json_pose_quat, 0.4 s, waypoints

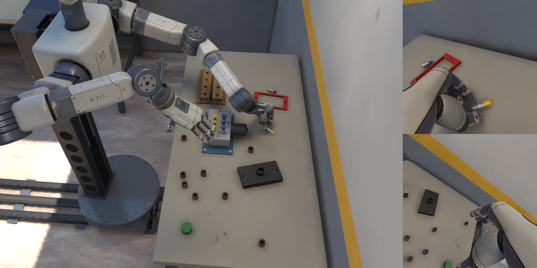R 488 -319 372, 0 0 -100, 100 0 0, 96, tips 15 -12 123, 21 106 124, 4 106 125, -13 107 122, -28 104 102. L 738 48 29, 28 -16 -95, -50 -87 0, 11, tips 15 -28 125, 16 -66 126, 6 -43 74, -10 -40 66, -21 -39 59. Base. Camera 628 -946 1144, -11 63 -77, 99 17 0
{"right": {"position": [0.488, -0.319, 0.372], "rotation": [0.000, -0.707, -0.707, 0.000], "gripper": 0.096, "thumb": [0.015, -0.012, 0.123], "index": [0.021, 0.106, 0.124], "middle": [0.004, 0.106, 0.125], "ring": [-0.013, 0.107, 0.122], "little": [-0.028, 0.104, 0.102]}, "left": {"position": [0.738, 0.048, 0.029], "rotation": [0.043, 0.953, -0.254, 0.159], "gripper": 0.011, "thumb": [0.015, -0.028, 0.125], "index": [0.016, -0.066, 0.126], "middle": [0.006, -0.043, 0.074], "ring": [-0.010, -0.040, 0.066], "little": [-0.021, -0.039, 0.059]}, "base": [0.000, 0.000, 0.000]}

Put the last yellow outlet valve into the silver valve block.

{"right": {"position": [0.488, -0.320, 0.372]}, "left": {"position": [0.740, 0.050, 0.015], "rotation": [0.052, 0.948, -0.255, 0.183], "index": [0.015, -0.066, 0.126], "little": [-0.021, -0.040, 0.059]}}
